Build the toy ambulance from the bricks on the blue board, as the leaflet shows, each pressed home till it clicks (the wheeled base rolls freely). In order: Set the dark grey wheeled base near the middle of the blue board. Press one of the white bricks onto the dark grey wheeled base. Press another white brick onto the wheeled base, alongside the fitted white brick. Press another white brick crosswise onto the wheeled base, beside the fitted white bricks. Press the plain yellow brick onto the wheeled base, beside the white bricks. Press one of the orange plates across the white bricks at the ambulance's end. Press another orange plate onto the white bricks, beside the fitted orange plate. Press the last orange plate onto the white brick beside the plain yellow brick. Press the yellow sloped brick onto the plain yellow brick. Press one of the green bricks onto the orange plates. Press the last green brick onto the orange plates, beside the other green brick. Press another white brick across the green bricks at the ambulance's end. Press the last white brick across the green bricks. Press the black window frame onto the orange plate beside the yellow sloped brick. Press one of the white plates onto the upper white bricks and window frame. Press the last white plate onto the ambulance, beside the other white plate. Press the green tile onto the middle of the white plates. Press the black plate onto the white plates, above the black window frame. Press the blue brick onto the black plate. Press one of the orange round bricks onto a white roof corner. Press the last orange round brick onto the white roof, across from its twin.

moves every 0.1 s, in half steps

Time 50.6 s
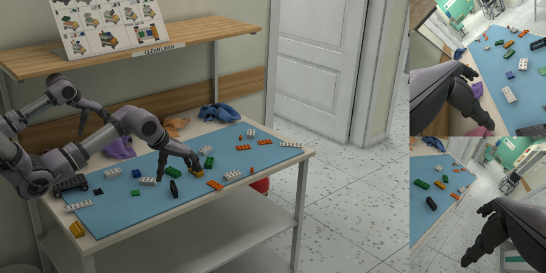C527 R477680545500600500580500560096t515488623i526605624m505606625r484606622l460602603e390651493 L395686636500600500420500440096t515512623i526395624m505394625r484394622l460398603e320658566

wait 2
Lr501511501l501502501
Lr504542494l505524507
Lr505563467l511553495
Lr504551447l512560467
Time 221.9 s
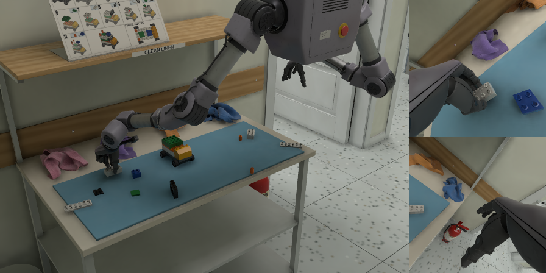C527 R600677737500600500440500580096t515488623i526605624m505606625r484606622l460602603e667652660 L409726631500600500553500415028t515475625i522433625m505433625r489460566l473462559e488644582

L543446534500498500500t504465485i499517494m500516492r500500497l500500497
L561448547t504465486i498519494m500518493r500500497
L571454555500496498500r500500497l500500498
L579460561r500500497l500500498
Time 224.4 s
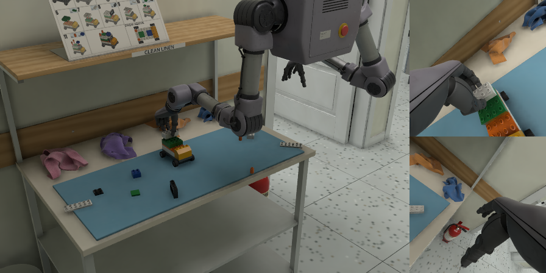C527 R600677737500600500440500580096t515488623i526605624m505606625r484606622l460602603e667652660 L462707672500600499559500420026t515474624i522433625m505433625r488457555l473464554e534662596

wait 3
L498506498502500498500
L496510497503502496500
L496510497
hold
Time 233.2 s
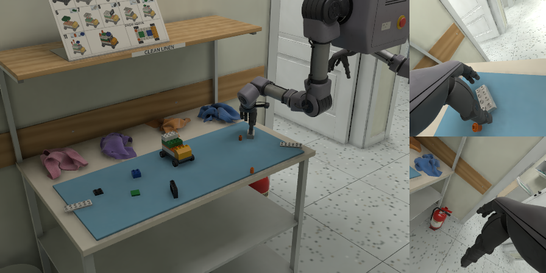C527 R657677764500600500439500580096t515488623i526605624m505606625r484606622l460602603e724652687 L552725714500600500485500401083t515502624i525404626m505405625r489460566l473463559e601661636

L500544500
L500524500
hold
hold
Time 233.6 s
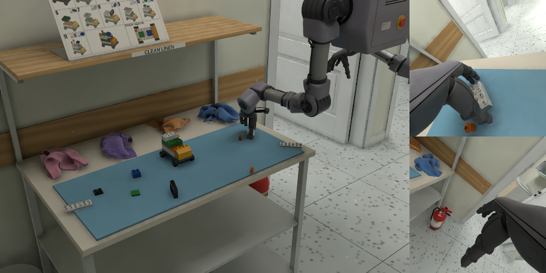C527 R657677764500600500439500580096t515488623i526605624m505606625r484606622l460602603e724652687 L552729714500600500485500401083t515502624i525404626m505405625r489460566l473463559e600661636

hold
L498500502t500497500i500501500m500502500
Lt500494500i500504500m500505500
Lt500491500i499508500m500508500
Lt500489500i499510500m500510500
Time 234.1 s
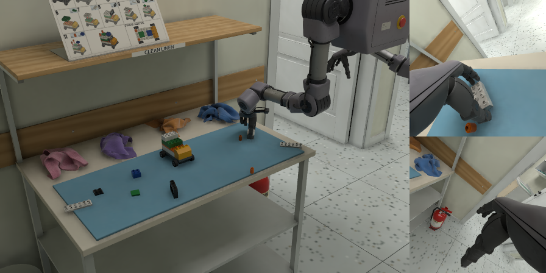C527 R657677764500600500439500580096t515488623i526605624m505606625r484606622l460602603e724652687 L551729714500600500485500401073t515497624i525408626m505409625r489460566l473463559e600661636

Lt500489500i499511500m500511500
L498498500t500488500i499511500m500511500
L498484500500502500500t500499500i500499500m500501500
L494466501500504500500t501485499i500504500m500505499r500500499l500500499
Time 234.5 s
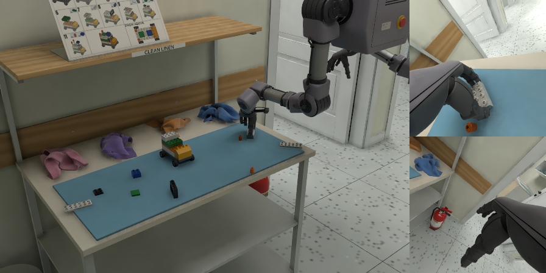C527 R657677764500600500439500580096t515488623i526605624m505606625r484606622l460602603e724652687 L551729714500600500485500401060t515492624i524417626m505417626r489460566l473463559e600661636

L481452505500514500500t502470495i499511499m500511497r500500497l500500498
L464444506500526500500t503461491i499518498m500518495l500500497
L452444508500534500500r500500497
L448448509500536500500t503462491i498521497m500521495r500500497l500500498
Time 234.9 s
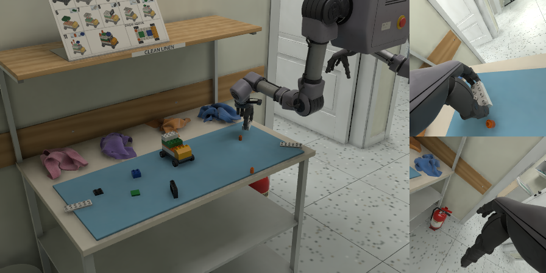C527 R657677764500600500439500580096t515488623i526605624m505606625r484606622l460602603e724652687 L545718715499600500470500405058t515488624i524416626m505416625r489460563l473463556e592661637

L445454511500538500500l500500498
L445460511498538498500r500500497l500500498
L445462511498538498500
L446464509500536500500t505461490i498519497r500499497l500499498
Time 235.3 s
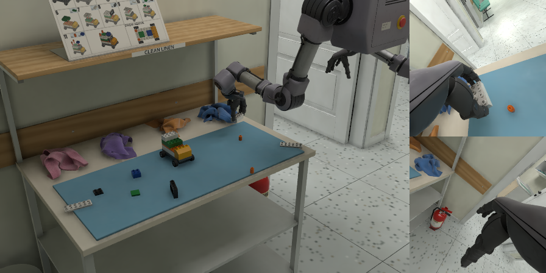C527 R657677764500600500439500580096t515488623i526605624m505606625r484606622l460602603e724652687 L534709717500600500445500416057t514489624i524416625m505416625r489460559l473463554e575658643

L448468509500536500500
L450472507500536500500
L454476508500532500500r500499498l500499498
L462484507500526500500
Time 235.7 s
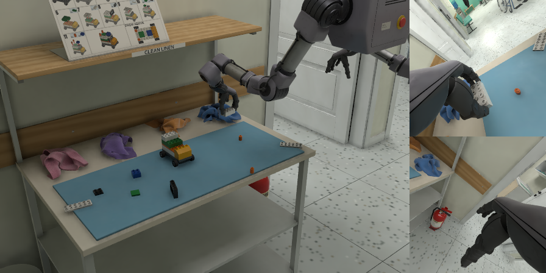C527 R657677764500600500439500580096t515488623i526605624m505606625r484606622l460602603e724652687 L524703719499600500426500432057t514489624i524416625m505416625r488459557l473462552e562651651

L473494505500518498500
L483500503500512500500
L492502501r500499500l500499500
hold
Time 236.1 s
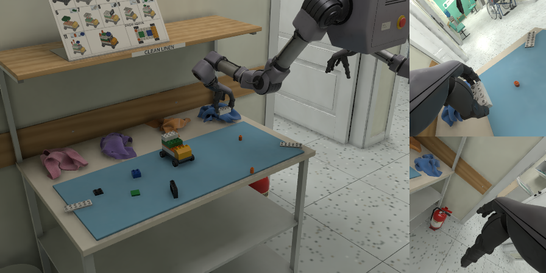C527 R657677764500600500439500580096t515488623i526605624m505606625r484606622l460602603e724652687 L520702720500600500420500440057t514489624i524416625m505416625r488458556l472461551e558648655

hold
hold
B500503500
B498511500
B496523500
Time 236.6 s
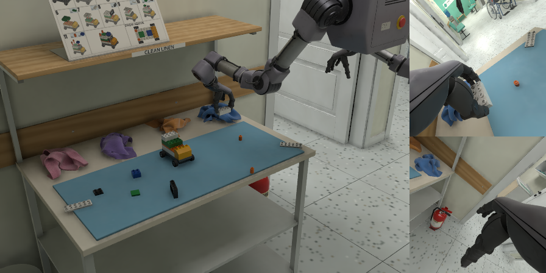C527 R657677764501600500439500580096t515488623i526605624m505606625r484606622l460602603e723652686 L519703719500600500420500440057t514489624i524416625m505416625r488457556l472460551e557648654

B495536500
B493547500
L494498497 B492555500
B490561500
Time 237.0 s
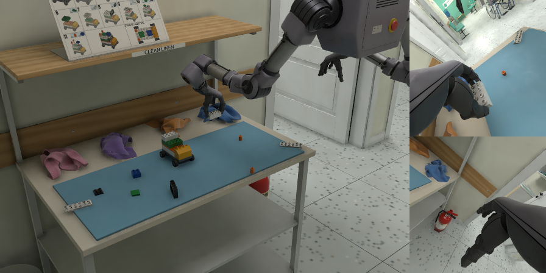C527 R644677751500600500439500580096t515488623i526605624m505606625r484606622l460602603e710652673 L507702706500600500420500440057t514489624i524416625m505416625r488457556l472460551e544648641

B490566500
B489568500
B490568500
B490566500
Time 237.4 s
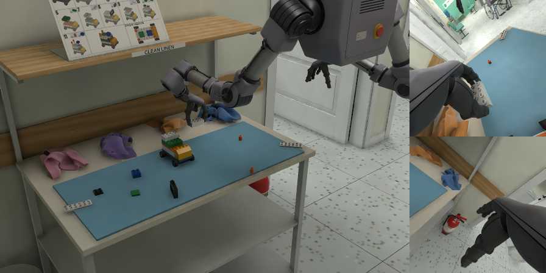C527 R625677730500600500439500580096t515488623i526605624m505606625r484606622l460602603e691652653 L487702686500600500420500440057t514489624i524416625m505416625r488457556l472460551e525648621

B491561500
B491553500
B493543500
B495532500
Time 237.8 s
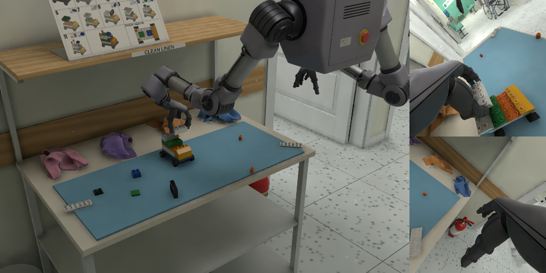C527 R610677715500600500439500580096t515488623i526605624m505606625r484606622l460602603e675652637 L472702670500600500420500440057t514489624i524416625m505416625r488457556l472460551e509648605

B497521500
hold
hold
hold
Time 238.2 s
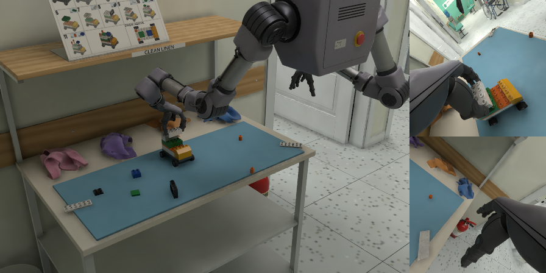C527 R605678710500600500439500580096t515488623i526605624m505606625r484606622l460602603e671652633 L467702665500600500420500440057t514489624i524416625m505416625r488457556l472460551e505648601

hold
hold
hold
Lt506461490
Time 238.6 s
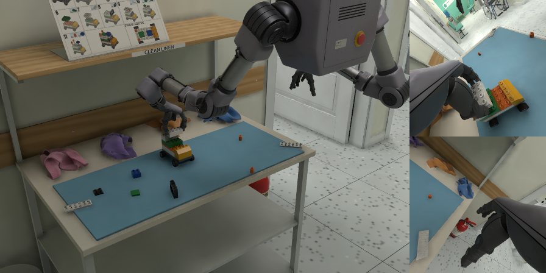C527 R605677710500600500439500580096t515488623i526605624m505606625r484606622l460602603e672652633 L468702666500600500420500440057t514489624i524416625m505416625r488457556l472460551e506648601

hold
hold
Ll501503502
Lt503461490
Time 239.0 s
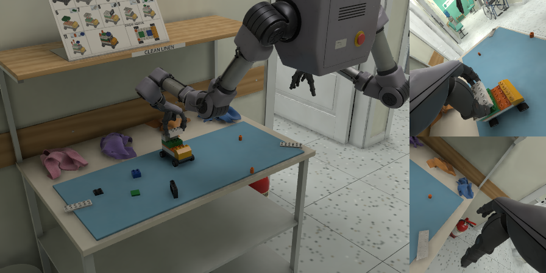C527 R605677710500600500439500580096t515488623i526605624m505606625r484606622l460602603e671652633 L468702666500600500420500440057t517489625i524416625m505417625r488457556l472461552e506648601

Ll501502502
Ll500501502
hold
Lt502461490
hold
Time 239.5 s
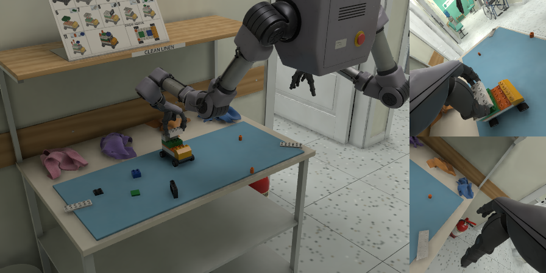C527 R605677710500600500439500580096t515488623i526605624m505606625r484606622l460602603e671652633 L468702666500600500420500440057t516489624i524416625m505417625r488457556l473464555e506648601

hold
hold
L498506498500504500500
L499514496500508502500
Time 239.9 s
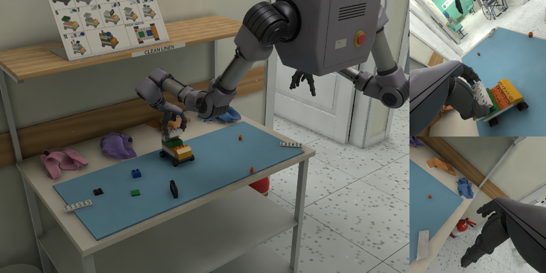C527 R605677710500600500439500580096t515488623i526605624m505606625r484606622l460602603e671652633 L467703665500600500419500441057t515489624i524416625m505417625r488457556l473464555e505647601

L499524496
L500528500
L500524502
L497512504
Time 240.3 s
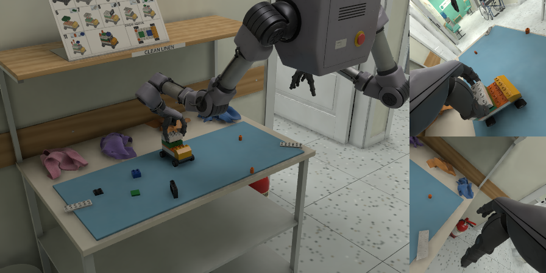C527 R605677710500600500439500580096t515488623i526605624m505606625r484606622l460602603e671652633 L467708665499600500418499443057t515489624i524416625m505417625r488457556l473464555e505647602

L497506504
L500504502
L500504500
L500506500
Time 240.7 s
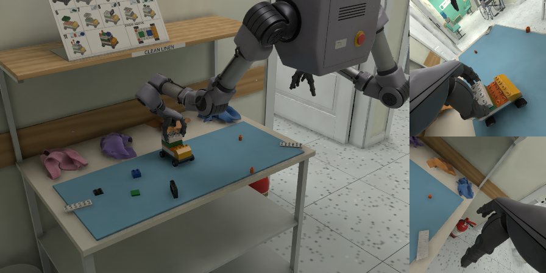C527 R605677710500600500439500580096t515488623i526605624m505606625r484606622l460602603e671652633 L467709665499600500418499443057t515489624i524416625m505417625r488457556l473464555e505646603

hold
hold
hold
hold
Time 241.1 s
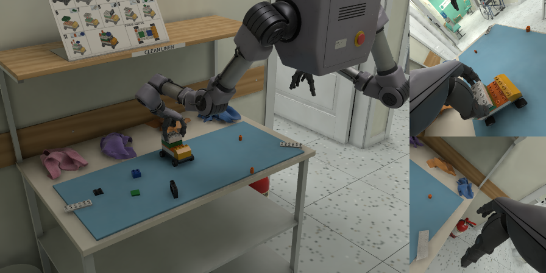C527 R605677710500600500439500580096t515488623i526605624m505606625r484606622l460602603e671652633 L467709665499600500418499443057t515489624i524416625m505417625r488457556l473464555e505646603

L500506498
L503512496
L505518495
L508524491498500498500
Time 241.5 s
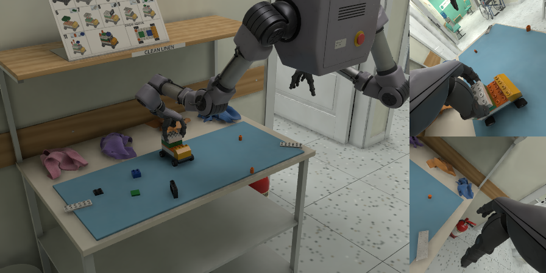C527 R605677710500600500439500580096t515488623i526605624m505606625r484606622l460602603e671652633 L467710666498600501418499443057t515489624i524417625m505417625r488457556l473464555e505646603

L508528489
L508528489
L508530487
L510530488
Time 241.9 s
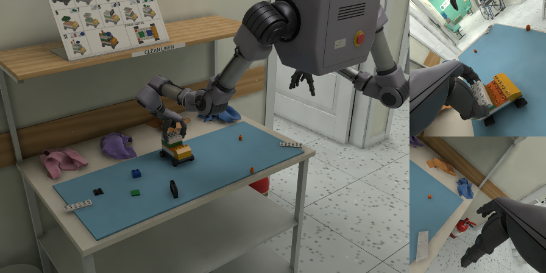C527 R605677710500600500439500580096t515488623i526605624m505606625r484606622l460602603e671652633 L467711665499600501418500443057t515489624i524417625m505417625r488457556l473464555e505646603

L508528487
L505518493
L503510496498500500500
L503508496
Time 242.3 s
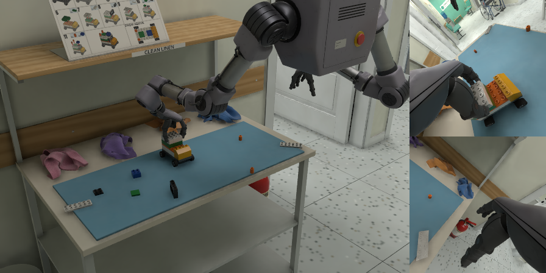C527 R605677710500600500439500580096t515488623i526605624m505606625r484606622l460602603e671652633 L467711665499600500418500443057t515489624i524417625m505417625r488457556l473464555e505646603

hold
hold
hold
L500504500500500500500t501479497i499510499m500510498
L500500502t500499500i500501500m500501500
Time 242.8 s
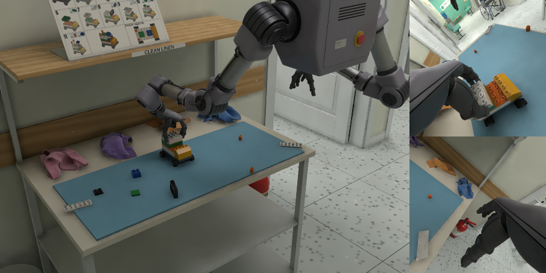C527 R605677710500600500439500580096t515488623i526605624m505606625r484606622l460602603e671652633 L467710665499600500418500443058t515489624i524417625m505417625r488457556l473464555e505646603

Lt500501500i500499500m500499500
L500500500
Lt500499500i500499500m500499500
L498498500t501500500i500499500m500499500
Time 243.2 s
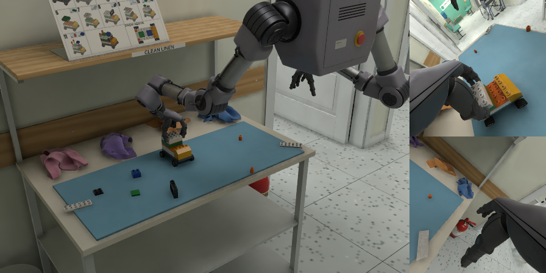C527 R605677710500600500439500580096t515488623i526605624m505606625r484606622l460602603e671652633 L467710666499600500418500443062t515492624i524415625m505415625r488457556l473464555e505646604

L500488500t500504500i500495500m500495500
L500474500t500509499i501491500m500491500r500502505l500500502
L500464500t500507500i501493500r500501505l500499504
L500466500t500503500i500498500m500497500r500501505
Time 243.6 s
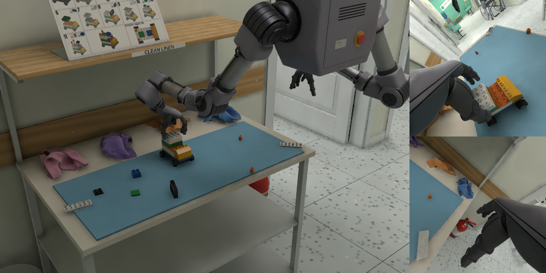C527 R605677710500600500439500580096t515488623i526605624m505606625r484606622l460602603e671652633 L467706665499600500418500443077t515499624i525407625m505407625r488459560l473463557e505647602

L500476500t500499500i500502500m500501500r500501505
Lt500498500m500503500r500501505l500500501
L500498500500500500500r500501504l500500501
hold
